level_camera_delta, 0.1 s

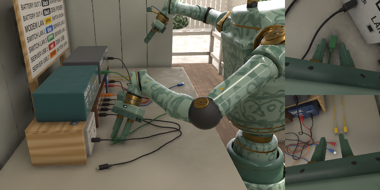R 17 278 1417, -60 80 -2, -1 1 100, 31. L -94 488 794, -38 82 -43, -75 1 66, 31. Base. Camera 1324, -1 39 92, 100 2 0

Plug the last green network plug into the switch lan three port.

R500500500500500500500 L500502500500500500469 B500500500
